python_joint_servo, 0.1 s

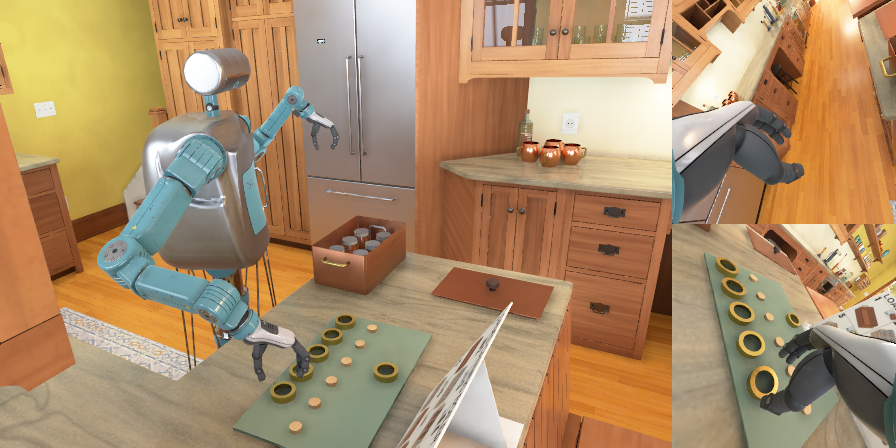R joints -40 45 48 94 84 -61 -46, 247 -586 70, 0 0 -100, 98 19 0, 64, tips 15 7 124, 24 86 126, 6 87 125. L joints -8 61 50 128 69 -102 20, 326 474 323, 0 0 -100, -99 -15 0, 44, tips 15 -18 124, 24 -76 125, 6 -76 126. Torso joints 457. Base. Camera 408 -1462 735, -3 93 -36, 100 1 -5
right.servo_j([-0.700, 0.781, 0.834, 1.645, 1.467, -1.058, -0.807])
right.gripper.move(0.064)
right.move_thumb(0.015, 0.007, 0.124)
right.move_index(0.024, 0.086, 0.126)
right.move_middle(0.006, 0.087, 0.125)
left.servo_j([-0.144, 1.060, 0.872, 2.233, 1.202, -1.785, 0.349])
left.gripper.move(0.044)
left.move_thumb(0.015, -0.018, 0.124)
left.move_index(0.024, -0.076, 0.125)
left.move_middle(0.006, -0.076, 0.126)
torso.move(0.457)
base.move(0.000, 0.000, 0.000)

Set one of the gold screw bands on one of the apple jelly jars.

right.servo_j([-0.658, 0.779, 0.769, 1.588, 1.460, -1.031, -0.852])
right.gripper.move(0.065)
left.move_thumb(0.015, -0.017, 0.124)
